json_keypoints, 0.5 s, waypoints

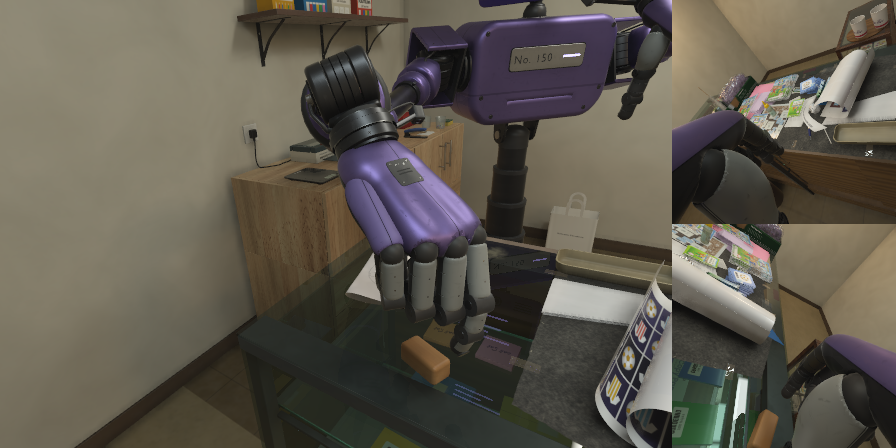R 958 -729 91, 0 0 -100, 94 34 0, 59, tips 26 23 218, 27 141 219, 11 76 130, -17 70 115, -37 68 104. L 658 -78 263, 0 0 -100, -100 0 0, 168, tips 26 19 216, 37 -182 218, 7 -183 219, -22 -184 213, -49 -181 180. Camera 1369 -904 423, -91 12 -39, 17 98 -7
{"right": {"points": [958.2, -729.8, 211.5, 920.4, -742.8, 91.5, 995.2, -716.1, 91.4], "thumb": [26.2, 22.9, 217.8], "index": [26.5, 140.7, 219.5], "middle": [11.0, 76.5, 130.2], "ring": [-17.4, 70.2, 115.4], "little": [-37.0, 68.5, 104.1]}, "left": {"points": [658.4, -78.1, 382.8, 564.4, -78.1, 262.8, 752.4, -77.9, 262.8], "thumb": [26.4, 18.5, 216.2], "index": [36.8, -182.5, 218.3], "middle": [7.0, -183.0, 219.2], "ring": [-21.9, -183.9, 212.8], "little": [-49.0, -180.9, 180.0]}}

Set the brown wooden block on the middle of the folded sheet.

{"right": {"points": [964.1, -733.4, 151.1, 927.0, -747.8, 31.1, 1001.2, -718.6, 31.1], "thumb": [26.4, 22.9, 217.7], "index": [26.5, 140.7, 219.4], "ring": [-17.4, 70.3, 115.3], "little": [-37.1, 68.7, 103.8]}, "left": {"points": [658.4, -78.1, 382.6, 564.5, -78.1, 262.6, 752.5, -77.9, 262.7]}}
